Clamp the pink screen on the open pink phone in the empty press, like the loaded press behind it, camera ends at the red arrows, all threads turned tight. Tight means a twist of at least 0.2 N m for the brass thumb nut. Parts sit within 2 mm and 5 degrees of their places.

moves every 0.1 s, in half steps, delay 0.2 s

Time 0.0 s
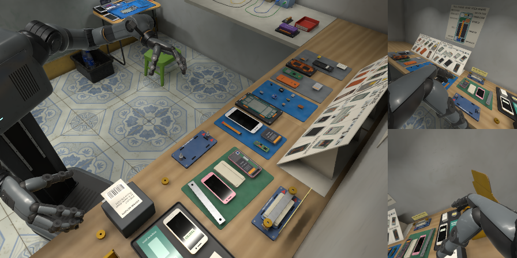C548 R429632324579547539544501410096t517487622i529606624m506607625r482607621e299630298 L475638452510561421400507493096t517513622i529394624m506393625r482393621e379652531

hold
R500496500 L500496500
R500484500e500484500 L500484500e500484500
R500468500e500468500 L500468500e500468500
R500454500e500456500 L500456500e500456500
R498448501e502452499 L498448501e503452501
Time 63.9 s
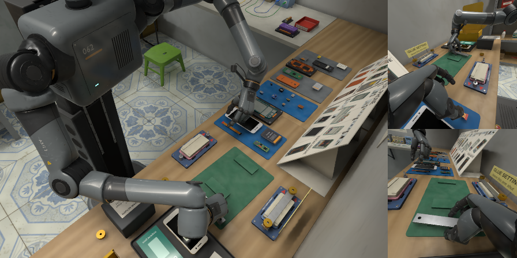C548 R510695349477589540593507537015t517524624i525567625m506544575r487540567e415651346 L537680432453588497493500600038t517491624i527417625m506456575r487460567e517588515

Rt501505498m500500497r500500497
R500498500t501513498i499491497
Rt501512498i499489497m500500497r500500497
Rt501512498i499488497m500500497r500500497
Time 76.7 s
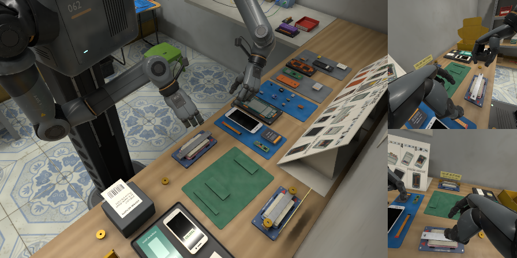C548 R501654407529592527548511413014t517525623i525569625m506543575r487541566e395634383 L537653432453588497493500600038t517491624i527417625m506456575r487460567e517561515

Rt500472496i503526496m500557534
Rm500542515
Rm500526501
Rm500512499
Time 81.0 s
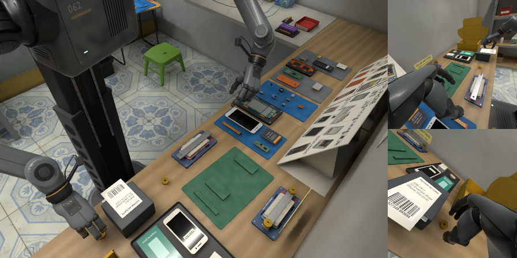C548 R426684327503600498573497432042t516518624i526576624m506576625r487540566e334585347 L537653432453588497493500600038t517491624i527417625m506456575r487460567e517561516

R512536492
R513540491
R508534494
R503526498
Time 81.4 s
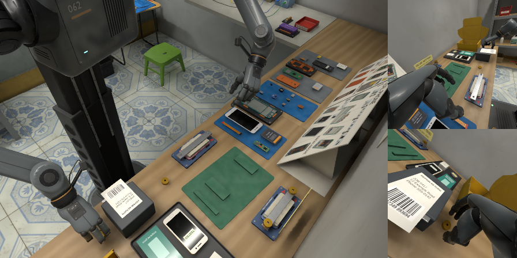C548 R428689325502600498573497432042t516518624i526576624m506576625r487540566e336590348 L537653432453588497493500600038t517491624i527417625m506456575r487460567e517561516

R500520500
R500516500
hold
hold
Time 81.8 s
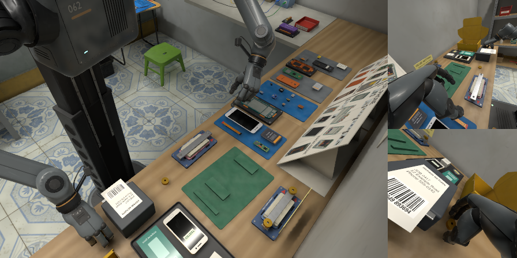C548 R429695325503600498573497432042t516518624i526576624m506576625r487540566e338595350 L537653432453588497493500600038t517491624i527417625m506456575r487460567e517561516

hold
Rt501504499i500498500m500496499
R498500501t501510500i499492501m500491500
Rt501513500i499489500m500488500
Rt500511500i499488500m500488500
Rt500502499i500497499m500498499
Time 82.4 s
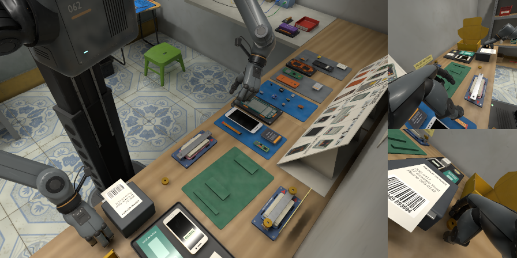C548 R429695325502600498573497432035t517521624i526573625m506572625r487540566e338596350 L537653432453588497493500600038t517491624i527417625m506456575r487460567e517561516

Rt501512496i500495498m500495497r500500498
Rt502522492i499491497m500490495r500500497
Rt503526490i499488496m500487494r500500497
Rt502524491r500500497
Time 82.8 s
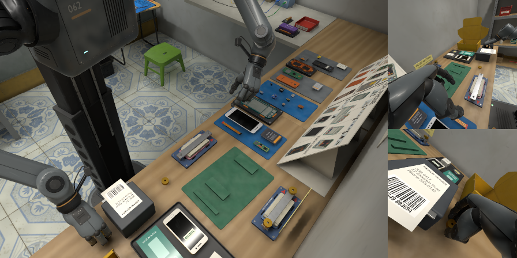C548 R429695325502600498573497432020t517528623i525564624m506565625r487540566e338596350 L537653432453588497493500600038t517491624i527417625m506456575r487460567e517561516

Rt502521493m500487495r500500497
Rt501516495i499491497m500490496r500500497
Rr500500497
Ri499492498
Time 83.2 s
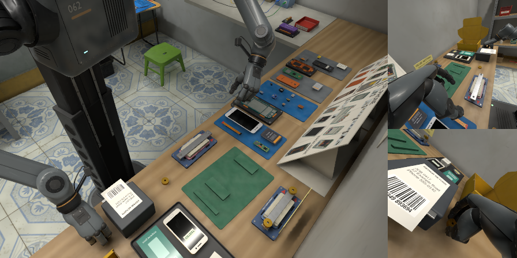C548 R429695325503600498573497432017t517530623i525564624m506565624r487540562e338596350 L537653432453588497493500600038t517491624i527417625m506456575r487460567e517561516

Rr500501497
hold
hold
R500482500r500501499e498484489
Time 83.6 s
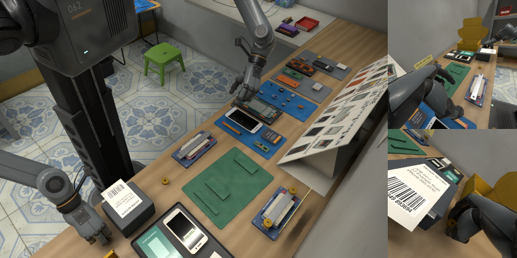C548 R429695325503600498573497432018t517530623i525564624m506565624r487541558e338596350 L537653432453588497493500600038t517491624i527417625m506456575r487460567e517561516

R499466498e495470482
R501450497e490458478
R500440500e490452478
R500434500e490446478
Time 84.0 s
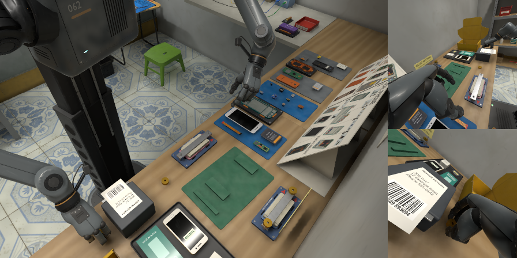C548 R429692325503600498573496432018t517530623i525564624m506565624r487542557e337593348 L537653432453588497493500600038t517491624i527417625m506456575r487460567e517561515

R500434500e491444480
R500434500e491440480
R506436505500498500500t502518494i499491497m500489496r500501500e499444477
R527446522500488500500t502519494i499490497e510462472
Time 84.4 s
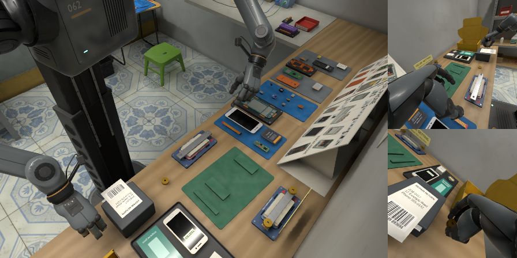C548 R429678325503600498573497432018t517530623i525564624m506565624r487542556e335581344 L537653432453588497493500600038t517491624i527417625m506456575r487460567e517561515

R550462541500480500500t503522492i499488496m500487495e524492467
R569476555500474500500t503520493i499489496m500488495e534522465
R579490562500470500500t502516495i499492497m500490496e543544463
R581496566500468500500t502518494i499491497
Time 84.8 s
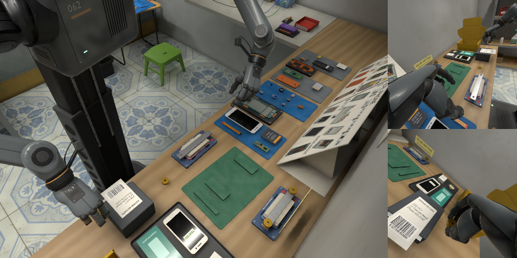C548 R434667329503600498578496438018t517530623i525563624m506565624r486543556e337574338 L537653432453588497493500600038t517491624i527417625m506456575r487460567e517561515

R581496566500468500500t502521493i499490497m500488495
R581496569502466499500t503524492i499488497m500487495
R577498571502466499500t503525491i499488496m500486494
R574504573502464499500
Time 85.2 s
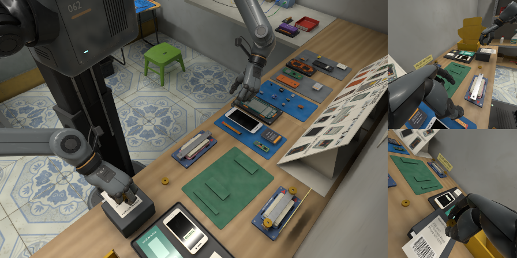C548 R451665343503600498590497457018t517530623i525563624m506565624r486543556e347586332 L537653432453588497493500600038t517491624i527417625m506456575r487460567e517561515

R571508575502460499500
R567512580502458499500
R560514585502456499500e579544488
R554520587500454500500e581536488
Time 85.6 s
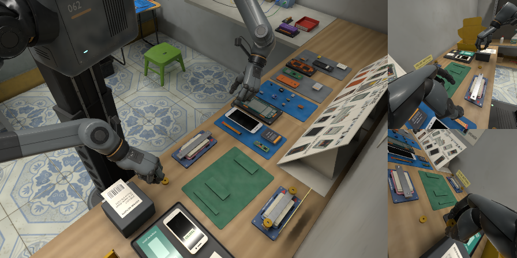C548 R467666359503600499599497483017t517530623i525563624m506565624r486543556e360600329 L537653432453588497493500600038t517491624i527417625m506456575r487460567e517561515

R550524587500454500500e584532491
R548524588502454499500
R544526586503454501500
R538530573503460501500
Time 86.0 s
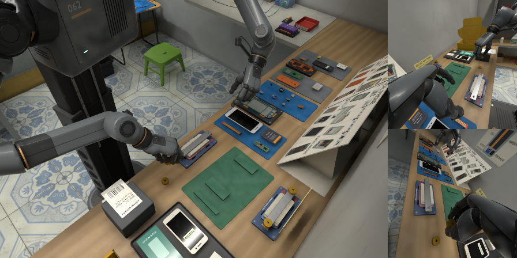C548 R481671380503600500598497521017t517530623i525563624m506565624r486543556e383610327 L537653432453588497493500600038t517491624i527417625m506456575r487460567e517561515

R530532555502470499500
R516532530502484499500
R504530509
R497518499
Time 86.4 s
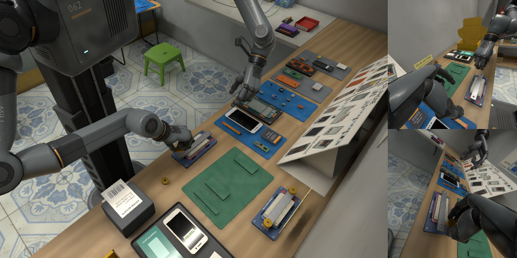C548 R488677395503600501589497546017t517530623i525563624m506565624r486543556e396614328 L537653432453588497493500600038t517491624i527417625m506456575r487460567e517561515

R497506499t502518494i499491497m500490496
R500500500t502517495i499492498m500491497
hold
hold
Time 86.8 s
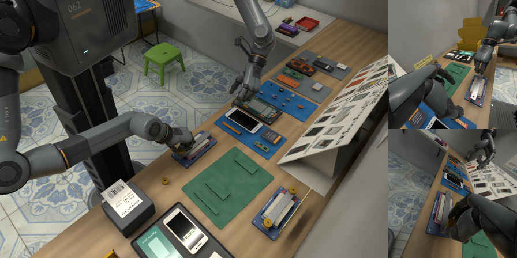C548 R488681395503600502588497547018t517530623i525563624m506565624r486543556e395615329 L537653432453588497493500600038t517491624i527417625m506456575r487460567e517561515

R500508500
R497514499
R497514499
R497510499
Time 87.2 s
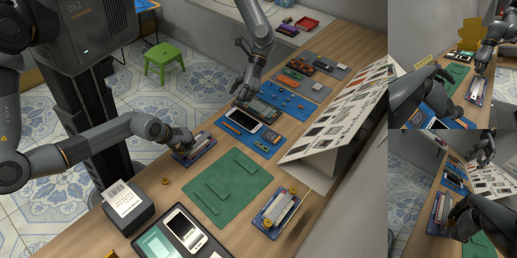C548 R488681395503600502588497547018t517529623i525563624m506565625r486543556e395615330 L537653432453588497493500600038t517491624i527417625m506456575r487460567e517561515

R498508501
R500506500
hold
hold
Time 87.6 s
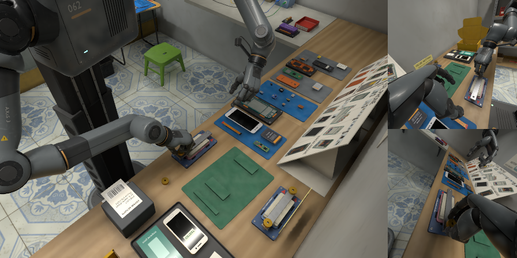C548 R488684395503600502588496547018t517529623i525563624m506565625r486543556e395616330 L537653432453588497493500600038t517491624i527417625m506456575r487460567e517561515

R500500500
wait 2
R500502500
R500504500
R498504501
R500504500
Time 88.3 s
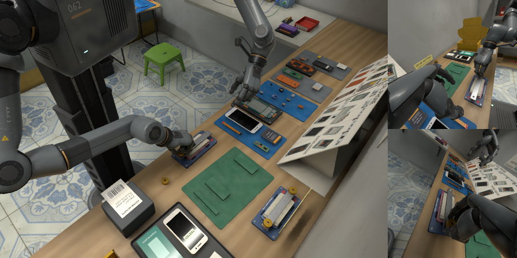C548 R488685395503600502588496547018t517529623i525563624m506565625r486543556e395616331 L537653432453588497493500600038t517491624i527417625m506456575r487460567e517561515

Rt502517495i499491497
Rt502518494m500490496
Rt503521493i499489496m500489495
Rt502518494i499491497m500490496
Rt503523492i499489496m500488495
Rt503525491i499488496m500487495
R500502500500506500500
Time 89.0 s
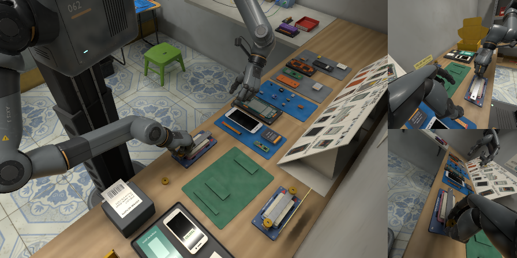C548 R488685395503600502588496547018t517529623i525563624m506564624r486543556e395616331 L537653432453588497493500600038t517491624i527417625m506456575r487460567e517561515

R498502501500538500500
R499502503500574500500e438564600
R499504503500594500500
R499504503498598501500e459556639
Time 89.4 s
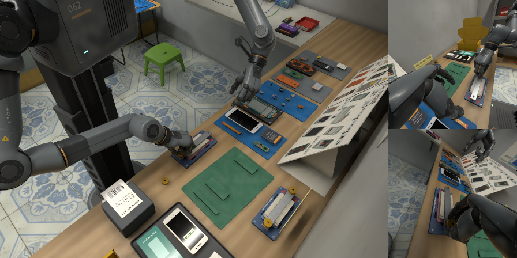C548 R488685395503600502595496530017t517529623i525563624m506564624r486543556e392619335 L537653432453588497493500600038t517491624i527417625m506456575r487460567e517561516

R501504502498598501500
R501504502498596501500e504530630
R501504502498598501500
R501506502498598501500
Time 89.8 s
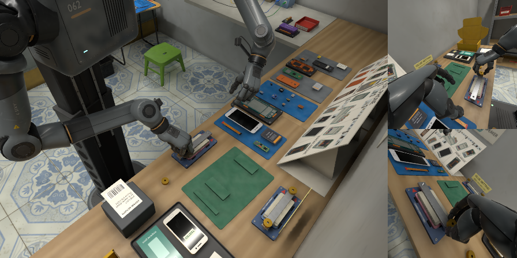C548 R489685395503600499588497452017t516530623i525563624m506565625r486543556e383633370 L537653432453588497493500600038t517491624i527417625m506456575r487460567e517561515

R501506502498598501500e554502604
R501504502498590501500e565498567
R499504503498558501500
R498504501
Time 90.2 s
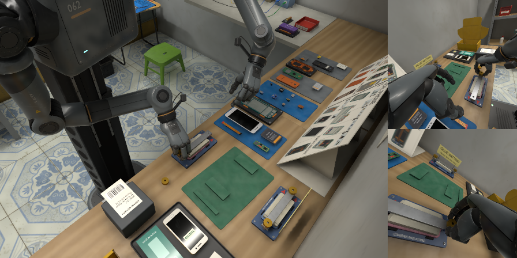C548 R489685395502600497544497410017t516530623i525563624m506565625r486543556e390634387 L537653432453588497493500600038t517491624i527417625m506456575r487460567e517561515

hold
hold
Rt504518495i499490497m500489496e503502493
Rt501506499i500497499m500496499
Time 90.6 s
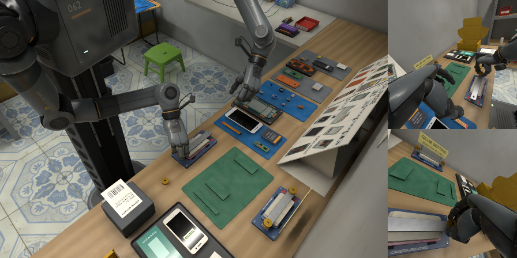C548 R489685395501600496528496404017t516530623i525563624m506565625r486543556e396633392 L537653432453588497493500600038t517491624i527417625m506456575r487460567e517561515

Rt500499500i500501500m500501500e504502485
Ri500501500
Rt500498500i500501500m500501500
Rt500498500i500502500m500502500
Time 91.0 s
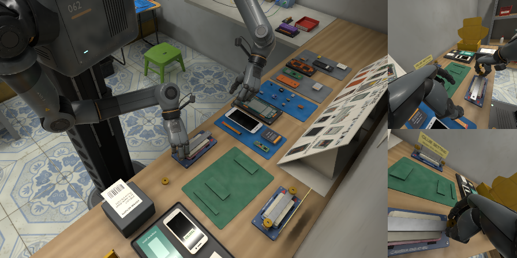C548 R489685395501600496528496404021t516528623i525565624m506567625r486543556e397634390 L537653432453588497493500600038t517491624i527417625m506456575r487460567e517561515

Rt500495500i500504500m500504500r500499502
Ri500505500m500504499r500499505
Rr500499505
Ri500501500m500501500r500499505
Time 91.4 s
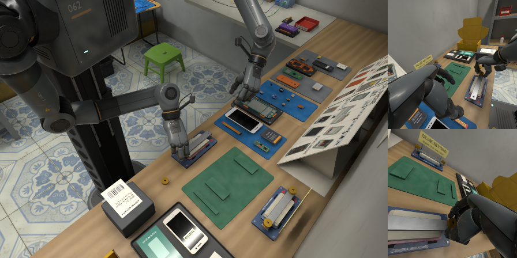C548 R489686395501600496528496404027t516525623i525568624m506570625r487542558e397634390 L537653432453588497493500600038t517491624i527417625m506456575r487460567e517561515

Rr500499505
R500498500m500499500r500499504e503500493
Rm500499500r500499503e505502487
R500498500
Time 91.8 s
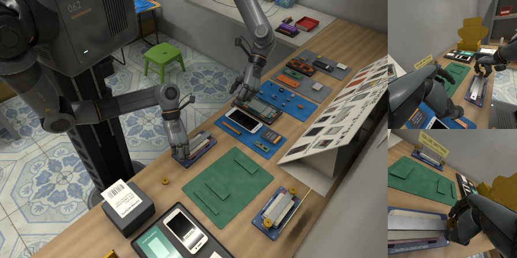C548 R489686395501600496528496404031t516523623i526570624m506571625r487541565e397634390 L537653432453588497493500600038t517491624i527417625m506456575r487460567e517561516

R499500498500494500500
R499498498502456499500
R497498499500414500500
R494498499500394500500
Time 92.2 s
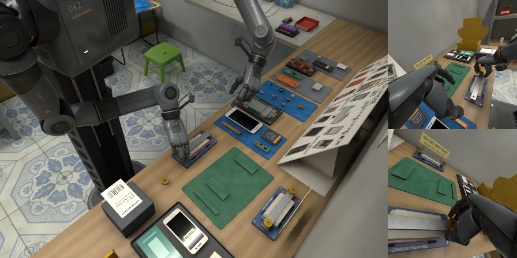C548 R489685395501600497533496406031t516523623i526570624m506571624r487540567e397634388 L537653432453588497493500600038t517491624i527417625m506456575r487460567e517561516

R493498497502390499500
R495498496502388499500
R498498497502388499500e496452360
R499498498503388501500
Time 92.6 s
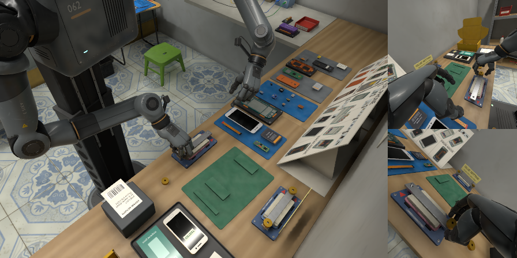C548 R488685395503600498589496455031t516523623i526570624m506571624r487540567e387633366 L537653432453588497493500600038t517491624i527417625m506456575r487460567e517561515

R501498497503390501500e557420357
R501498497503396501500
R502496496503400501500
R502496496503414501500
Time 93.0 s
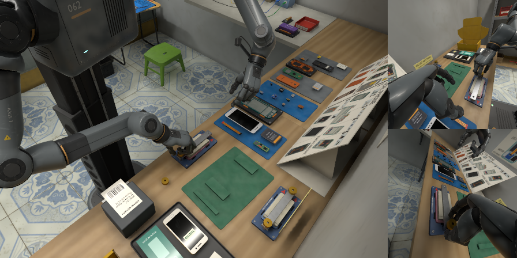C548 R488685395503600500594497534031t516523623i526570624m506571624r487540567e391620337 L537653432453588497493500600038t517491624i527417625m506456575r487460567e517561515

R504496495503428501500
R502498499503436501500
R502498499503442501500
R502498496501456502500
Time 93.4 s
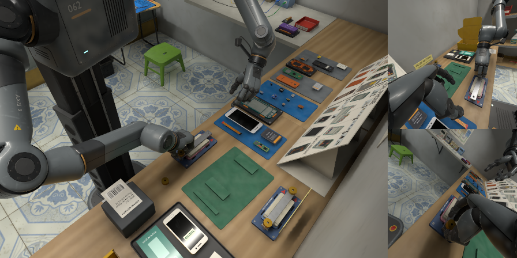C548 R488685395502600503553496585031t516523623i526570624m506571624r487540567e421593317 L537653432453588497493500600038t517491624i527417625m506456575r487460567e517561515

R504498495498466501500e610404529
R503500493498472501500e584428535
R502500496498474501500e554458529
R499498503498474501500
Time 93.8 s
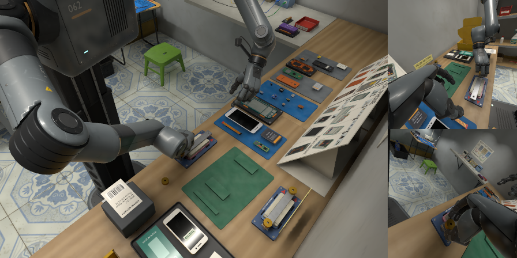C548 R488685394501600504529496596031t516523623i526570624m506571624r487540567e440577320 L537653432453588497493500600038t517491624i527417625m506456575r487460567e517561515

R498498504500472500500
R498500497501472502500
R501500497500464500500
R503500501498436501500e515534526
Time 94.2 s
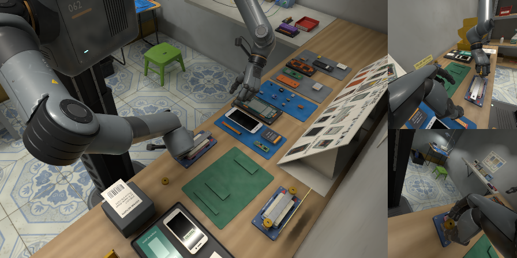C548 R488685394501600504510496599031t516523623i526570624m506571624r487540567e444575322 L537653432453588497493500600038t517491624i527417625m506456575r487460567e517561515

R501500502498406501500
R502500503500392500500e557528565
R502500503500390500500
R504498502498390501500e566506586
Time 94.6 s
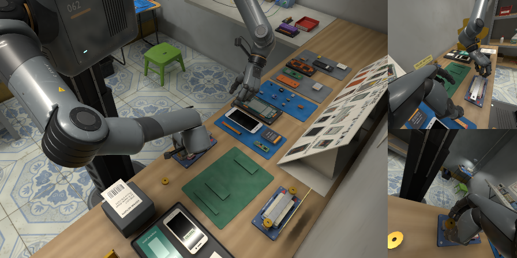C548 R488685394499600503457496590031t516523623i526570624m506571624r487540567e446583327 L537653432453588497493500600038t517491624i527417625m506456575r487460567e517560515

R503500501497388499500
R502500499497390499500
R500502500497390499500e540494577
R501502502496390498500
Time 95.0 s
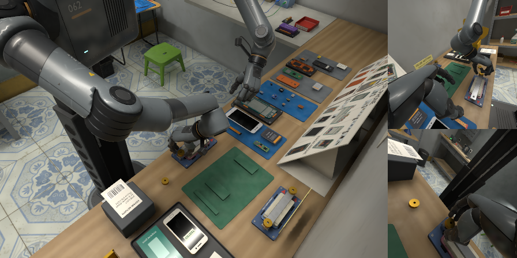C548 R488685394497600502405496531031t516523623i526570624m506571624r487540567e458586344 L537653432453588497493500600038t517491624i527417625m506456575r487460567e517561516

R503502501498390497500
R501502502499388498500e524478546
R501502502499398498500
R500500500499438498500
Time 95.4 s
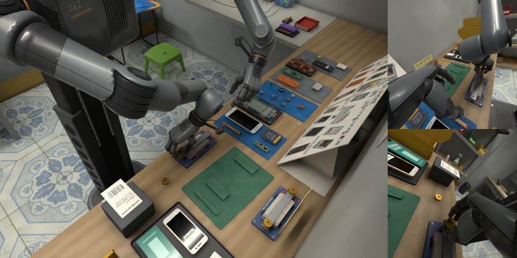C548 R489685394496600499418496443031t516523623i526570624m506571624r487540567e466583359 L537653432453588497493500600038t517491624i527417625m506456575r487460567e517561515

R500500500
R501502497499498498500
hold
R500500500
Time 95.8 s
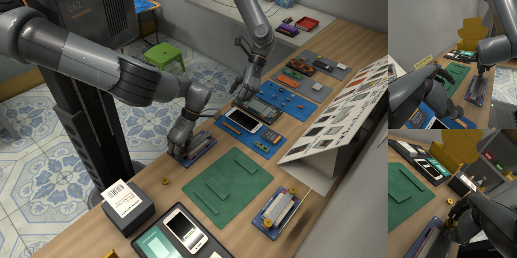C548 R489685395497600498436496423031t516523623i526570624m506571624r487540567e467581362 L537653432453588497493500600038t517491624i527417625m506456575r487460567e517561515

Re489522488
Re476544475
Re469554473
Re465556478
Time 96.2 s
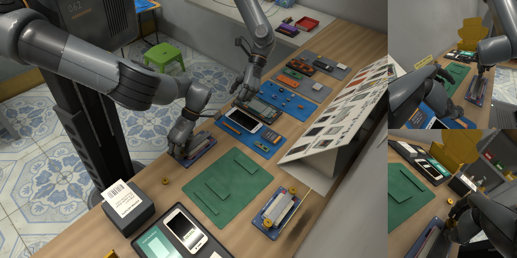C548 R489685395497600497436496423031t516523623i526570624m506571624r487540567e467582361 L537653432453588497493500600038t517491624i527417625m506456575r487460567e517561515

Rm500499500e464556483
R499502498t501506500i499494500m500493500e474540491
R499502498t501511500i499490500m500489500e489518498
R503500498t501505499i500498499m500498499
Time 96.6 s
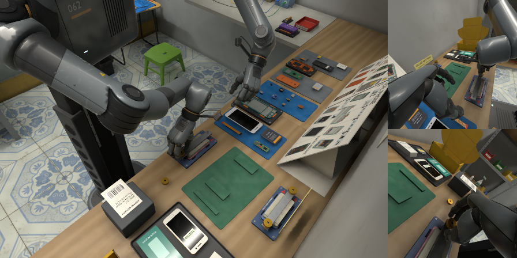C548 R489685394497600498436497423030t516523623i526570624m506570624r487540567e460594356 L537653432453588497493500600038t517491624i527417625m506456575r487460567e517561515

Rt501512496i500496498m500495497r500500498
Rt503524491i499490496m500489494r500500497
R503498498t503527489i499487495m500486493r500500497
R502498496500532500500t503527489i499485495m500484493r500500497
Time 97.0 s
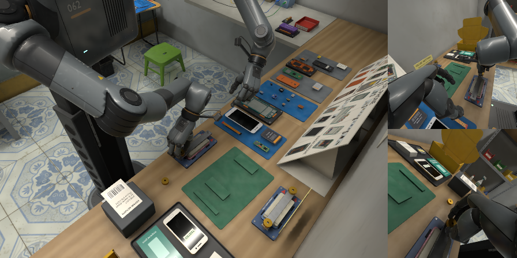C548 R489685394498600498436497423018t517531622i525565624m506566624r487540565e458596355 L537653432453588497493500600038t517491624i527417625m506456575r487460567e517561515

R502498496500576500500r500500497
R499498496498604501500r500500497
R499498498498612501500t505527489i499486496r500500497
R499498498500612500500
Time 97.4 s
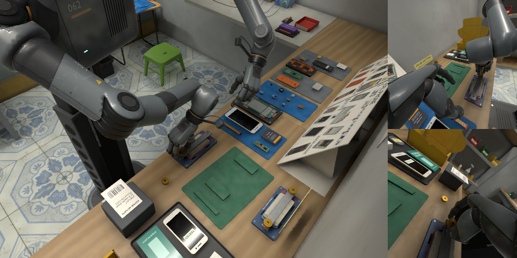C548 R489685394497600498413497450017t515531622i525564623m506566624r487540562e456598355 L537653432453588497493500600038t517491624i527417625m506456575r487460567e517561515

R497498499500612500500r500501497e456520450
R498498501500610500500
R498498501503612501500
R498498501503610501500t505526490r500501499
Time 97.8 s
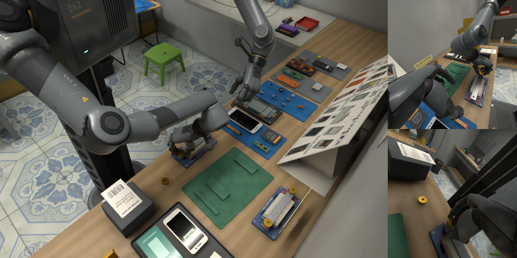C548 R489685393497600500405497530017t516531622i525564624m506566624r487541558e449603348 L537653432453588497493500600038t517491624i527417625m506456575r487460567e517561515

R499498503500610500500t504525490m500485494e409520441
R499500503500610500500t504527489i499485495r500501499
R499500503502610499500m500485494
R499500503502610499500r500501500
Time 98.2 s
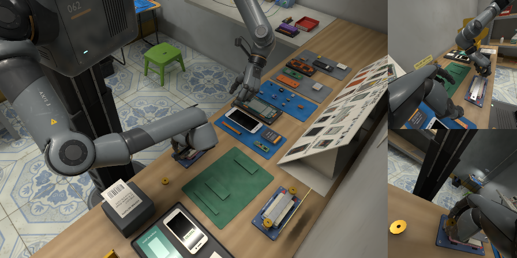C548 R488686394498600502457497590017t518531622i525565624m506565624r487542557e432609335 L537653432453588497493500600038t517491624i527417625m506456575r487460567e517561515

R501500504500608500500
R501500504500610500500e380542526
R502500506501610497500
R502500506501610497500
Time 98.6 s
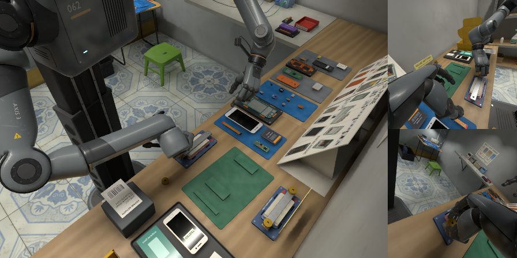C548 R488686394500600503536497593017t518531622i525564624m506565624r486543557e409613329 L537653432453588497493500600038t517491624i527417625m506456575r487460567e517561515

R503500508499610498500
R503502505500610500500
R503502505498612501500
R502502503497610502500e472518679
